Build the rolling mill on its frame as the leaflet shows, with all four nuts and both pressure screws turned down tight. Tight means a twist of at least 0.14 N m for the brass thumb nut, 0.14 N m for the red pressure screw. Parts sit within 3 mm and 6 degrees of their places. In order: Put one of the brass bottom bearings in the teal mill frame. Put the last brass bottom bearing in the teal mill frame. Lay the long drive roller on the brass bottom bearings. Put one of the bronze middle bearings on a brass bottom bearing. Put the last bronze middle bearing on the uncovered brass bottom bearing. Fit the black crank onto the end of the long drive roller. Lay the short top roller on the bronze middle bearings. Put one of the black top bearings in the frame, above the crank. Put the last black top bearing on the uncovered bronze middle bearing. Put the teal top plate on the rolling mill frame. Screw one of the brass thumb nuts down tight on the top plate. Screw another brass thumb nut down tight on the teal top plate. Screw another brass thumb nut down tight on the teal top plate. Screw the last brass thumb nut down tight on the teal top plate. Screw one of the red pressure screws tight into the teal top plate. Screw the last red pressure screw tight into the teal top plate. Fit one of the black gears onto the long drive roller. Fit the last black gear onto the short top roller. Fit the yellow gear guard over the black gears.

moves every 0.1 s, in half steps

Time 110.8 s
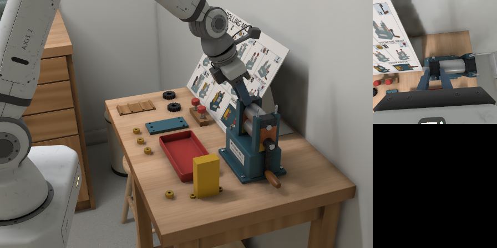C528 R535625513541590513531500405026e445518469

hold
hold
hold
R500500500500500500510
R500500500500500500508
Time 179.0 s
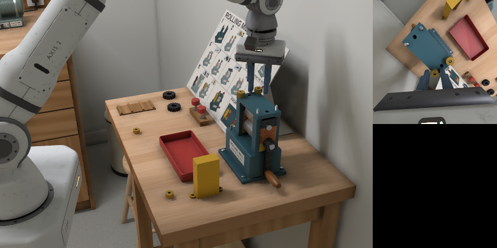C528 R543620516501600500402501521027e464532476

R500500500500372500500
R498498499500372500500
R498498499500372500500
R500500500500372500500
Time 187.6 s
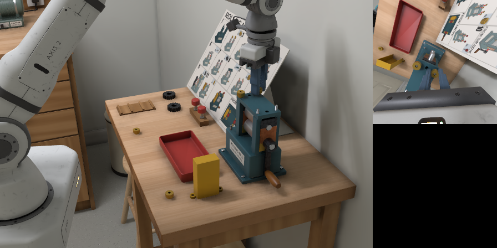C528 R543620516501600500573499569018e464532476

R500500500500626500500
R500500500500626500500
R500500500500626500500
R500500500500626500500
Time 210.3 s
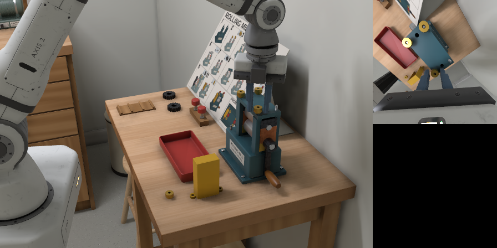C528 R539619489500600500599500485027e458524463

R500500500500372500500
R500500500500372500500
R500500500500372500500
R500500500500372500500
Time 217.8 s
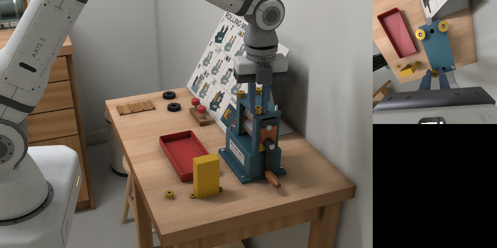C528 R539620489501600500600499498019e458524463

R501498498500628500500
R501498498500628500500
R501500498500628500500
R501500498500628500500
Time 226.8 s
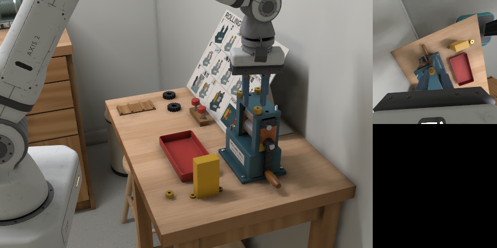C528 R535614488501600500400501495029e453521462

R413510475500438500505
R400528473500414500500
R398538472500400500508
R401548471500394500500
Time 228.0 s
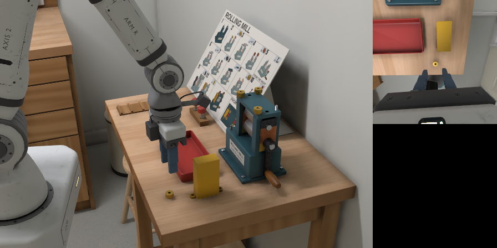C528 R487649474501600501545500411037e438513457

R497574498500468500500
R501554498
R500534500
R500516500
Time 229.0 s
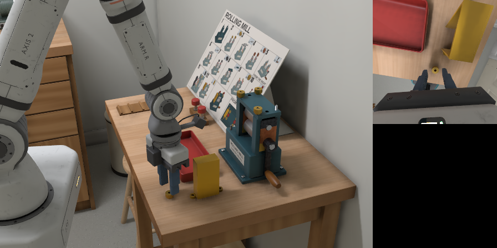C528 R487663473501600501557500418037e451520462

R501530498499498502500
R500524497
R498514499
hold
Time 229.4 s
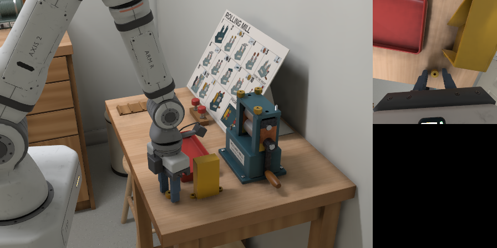C528 R487668473500600500558500418037e456523463

hold
R500498500500500500464
hold
hold
hold
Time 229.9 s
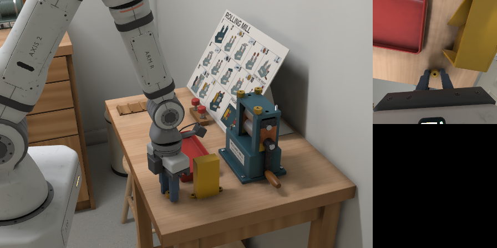C528 R487668473500600500558500418028e456523463

hold
hold
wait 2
R500484500
R500466500
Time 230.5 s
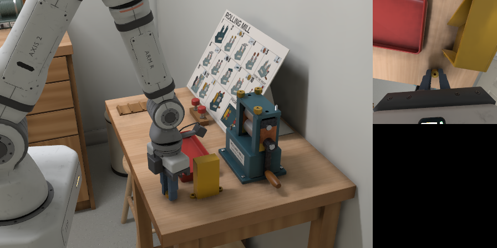C528 R487667473500600500558500418018e455522463

R502440501501494498500
R506422502500484500500
R516404505500464500500
R528396509500442500500
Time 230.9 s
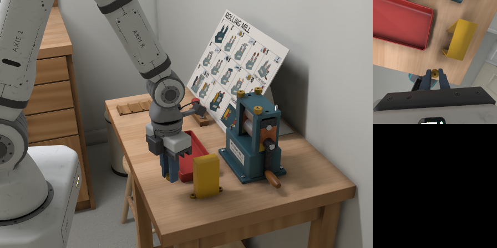C528 R488652474501600500567500426018e442515458

R540394513500424500500
R551398516499412502500
R565406520499406502500
R574414522500404500500
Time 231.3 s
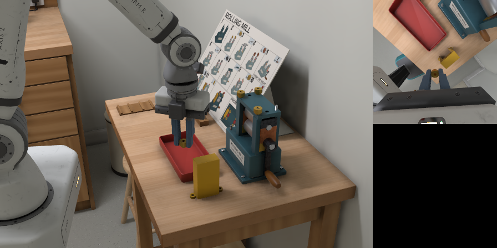C528 R496634476500600500594500467018e432511455

R582424525500406500500
R588430527500406500500
R594438530500404500500
R598444530501404498500
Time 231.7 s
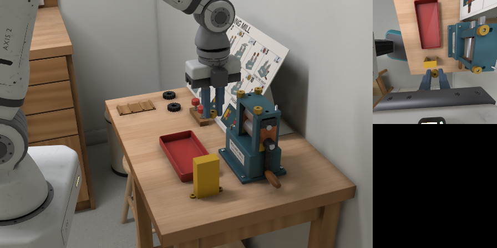C528 R513618481500600500595500532018e438513457

R601452530501406498500
R602458531501406498500
R602468531500414500500
R598478530498424499500
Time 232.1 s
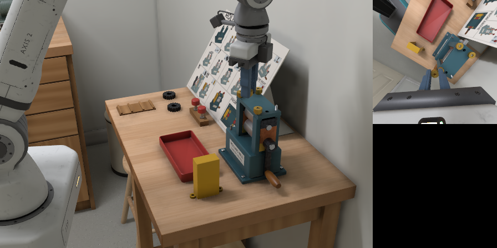C528 R535607488500600500549500587018e452520462

R583492527500446497500
R567508521501466498500
R541528512501482498500
R521542506501490498500
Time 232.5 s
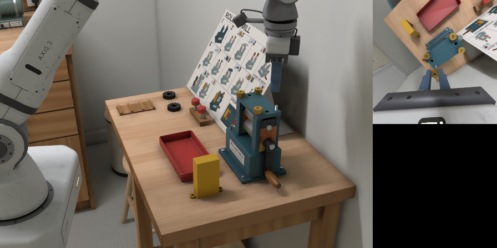C528 R549608493500600500522500598018e464528465

R506542502
R500530500
R500516500500500500500
hold
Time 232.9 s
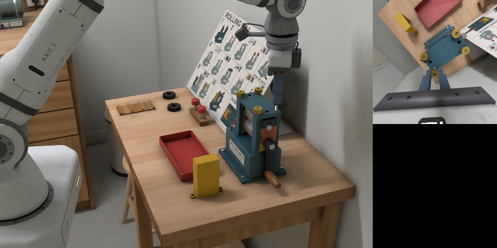C528 R550615493501600500520500598018e466530466

R497500500
hold
hold
R500502500
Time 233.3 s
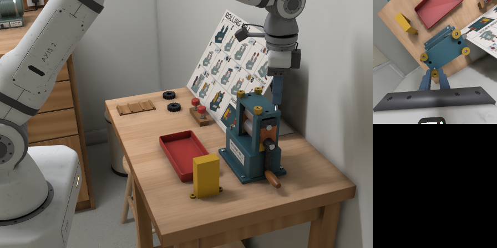C528 R550615493501600500520500598018e465530466

R501506498
R501508498
R500508500
R500510500
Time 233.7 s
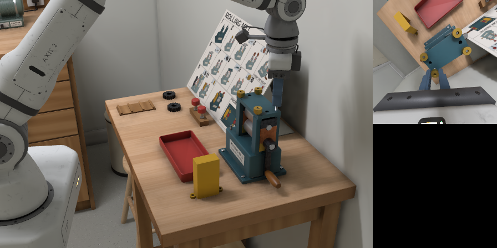C528 R550617493501600500520500598018e466530466

R500510500
R500510500
R500508500
R499506502
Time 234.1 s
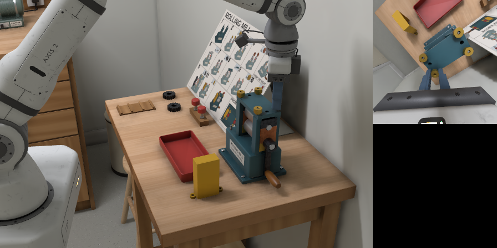C528 R550619493501600500520500598018e466531466

R500504500
R500500500
hold
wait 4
R500500500500546500500
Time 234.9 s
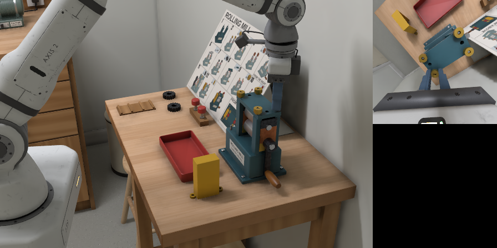C528 R550619493501600500520500598018e467531466

R500500500500594500500
R500500500500620500500
R500500500500622500500
R500500500500622500500
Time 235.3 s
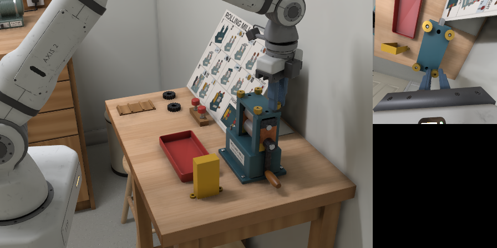C528 R550619493501600500574499568018e467531466

R500500500500622500500
R500500500500620500500
R500500500500620500500
R500500500500622500500
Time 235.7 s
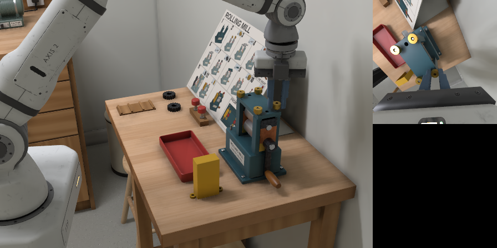C528 R550619493501600500599499490018e467531466

R500500500501622498500
R500500500501622498500
R500500500500622500500
R500500500500622500500
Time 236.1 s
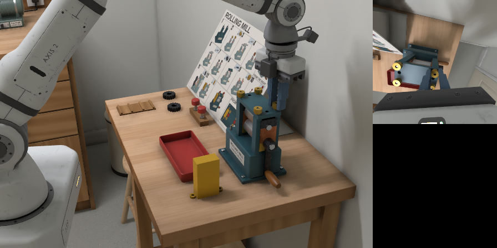C528 R551619493501600500548499413018e467531466

R500500500500622500500
R500500500500622500500
R500500500501620498500
R500500500501620498500
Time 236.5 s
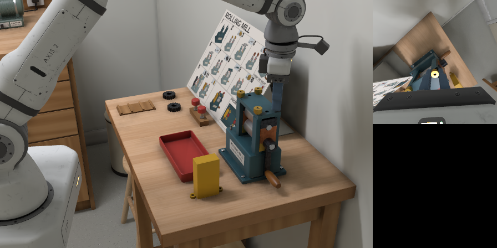C528 R551619493501600500476500403018e467531466

R500500500501622498500
R500500500501622498500
R500500500501622498500
R500500500501622498500
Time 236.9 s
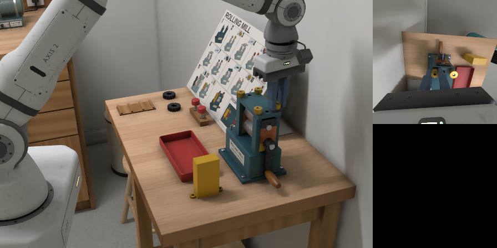C528 R551619493501600500407501463018e467531466

R500500500501622498500
R500500500501622498500
R500500500501622498500
R500500500501622498500
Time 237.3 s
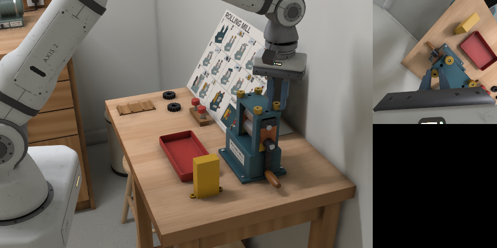C528 R550619493501600500411501546018e467531466

R500500500500606500510
R500500500500524500509
R500500500500436500500
R498498499500384500500
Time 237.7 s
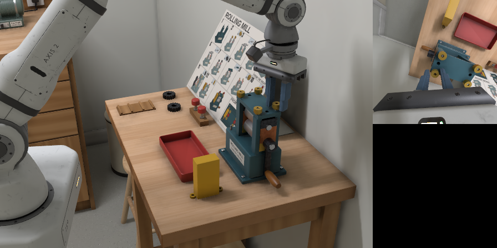C528 R551619493501600500423501564027e467531466

R498498499500372500500
R500500500500372500500
R500500500500372500500
R500500500500372500500
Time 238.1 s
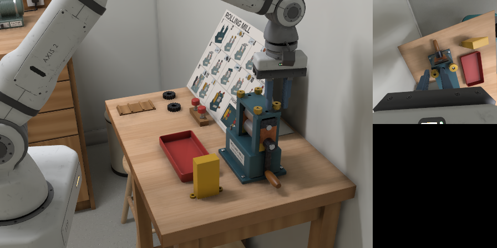C528 R550619493501600500402501481027e467531466

R500500500500372500500
R500500500500372500500
R500500500500372500500
R500498500500372500500
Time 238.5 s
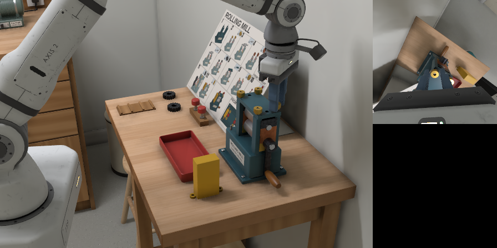C528 R551619493501600500454501411027e467531466

R500498500498372499500
R500500500498372499500
R499500502499374502500
R499500502499374502500
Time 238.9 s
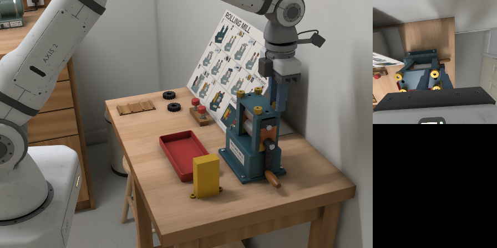C528 R550619493501600500540500408027e467531466

R500500500500372500500
R500500500500372500500
R500498500500372500500
R500500500500372500500
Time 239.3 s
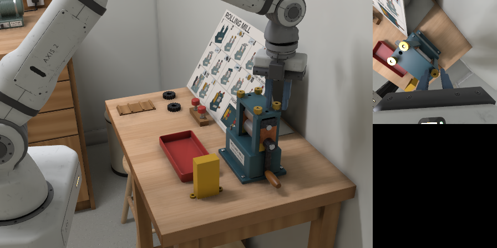C528 R551619493501600500593499463027e467531466

R500500500500372500500
R498500499498372499500
R500498500498372499500
R497498500500372500500
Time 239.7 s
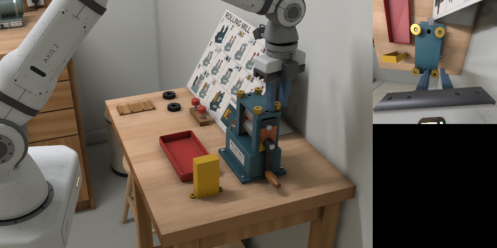C528 R551619493501600500581499559027e467531466

R498498499500372500473
R498500499500372500500
R500500500500390500500
R500500500500472500500
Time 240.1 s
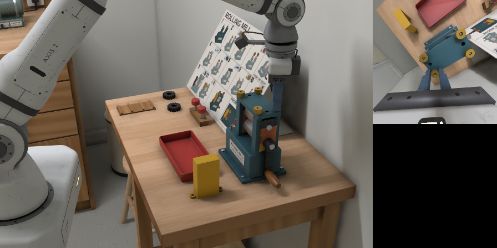C528 R550619493501600500508500600020e467531466

R500500500500564500500
R500500500500616500500
R500500500500628500500
R500500500500628500500
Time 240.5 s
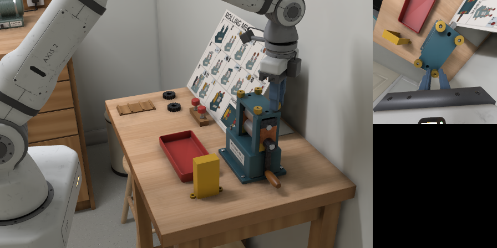C528 R550619493501600500564499577019e467531466

R500500500500628500500
R500500500500628500500
R500500500500628500500
R500500500501628498500
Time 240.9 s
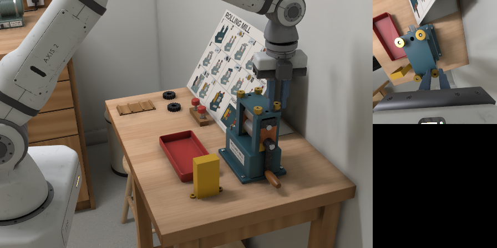C528 R550619493501600500600499498019e467531466

R500500500501628498500
R500500500500628500500
R500500500500628500500
R500500500500626500500
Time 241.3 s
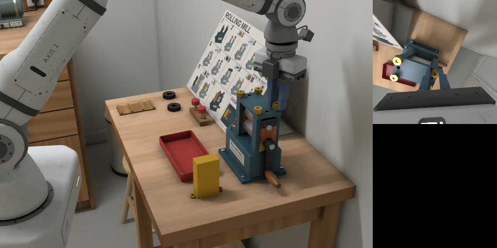C528 R551619493501600500561499421019e467531466

R498500499500626500500
R498500499500628500500
R498500499500628500500
R498500499501628498500
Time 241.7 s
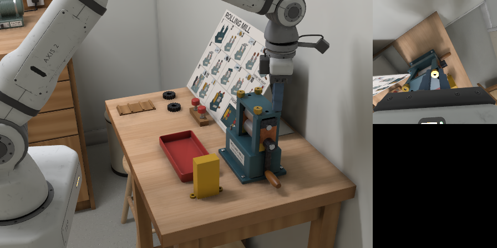C528 R551619493501600500488500401019e467531466

R498500499501628498500
R500500500500628500500
R500500500500628500500
R500500500500628500500
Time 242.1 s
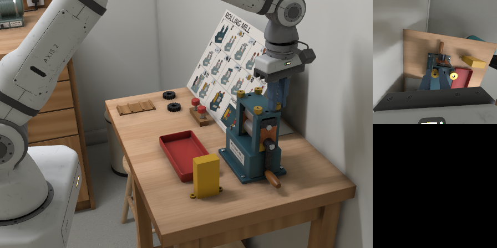C528 R551619493501600500410501457019e467531466

R500500500500628500500
R500500500501628498500
R500500500501628498500
R500500500500628500500
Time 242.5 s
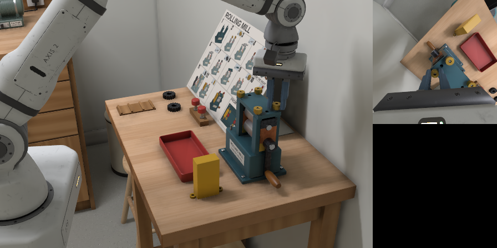C528 R550619493501600500410501544019e467531466

R500500500500620500500
R500500500500578500500
R500500500500532500500
hold
